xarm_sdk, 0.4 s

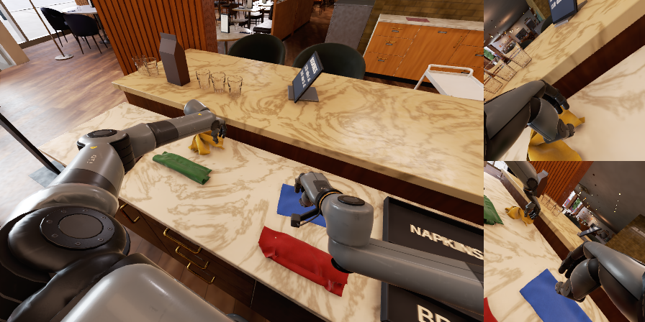R 494 40 161, 25 15 -96, 83 47 29, 16, tips 16 30 123, 25 63 125, 6 63 125, -14 63 121. L 695 472 67, -1 0 -100, -100 -5 1, 30, tips 17 -24 123, 26 -70 125, 6 -72 124, -15 -71 121. Base. Head 29 46. Camera 121 39 644, 61 33 -72, 48 -88 0
right.set_servo_cartesian([493.7, 40.3, 161.4, 163.1, -0.2, 119.5])
right.set_gripper_position(145)
right.move_thumb(16.5, 30.1, 123.2)
right.move_index(24.9, 62.8, 124.5)
right.move_middle(5.6, 63.1, 124.7)
right.move_ring(-14.0, 62.8, 120.6)
left.set_servo_cartesian([695.0, 472.1, 67.2, 179.7, 0.0, -87.0])
left.set_gripper_position(266)
left.move_thumb(16.7, -24.3, 123.5)
left.move_index(25.6, -70.2, 124.5)
left.move_middle(5.6, -71.6, 124.2)
left.move_ring(-14.8, -71.4, 121.0)
base.move(0.0, 0.0, 0.0)
head.move(28.5, 45.8)

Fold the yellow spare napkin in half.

right.set_servo_cartesian([493.9, 40.4, 161.7, 163.1, -0.2, 119.5])
right.set_gripper_position(146)
right.move_thumb(16.9, 29.8, 123.0)
right.move_index(25.1, 62.7, 124.5)
right.move_middle(5.6, 63.5, 124.2)
right.move_ring(-14.2, 62.9, 120.5)
left.set_servo_cartesian([700.4, 465.3, 32.3, 179.8, 0.0, -89.2])
left.set_gripper_position(287)
left.move_thumb(16.7, -22.2, 123.5)
left.move_index(25.7, -71.8, 124.5)
left.move_middle(5.6, -71.8, 124.2)
left.move_ring(-14.9, -71.3, 121.0)
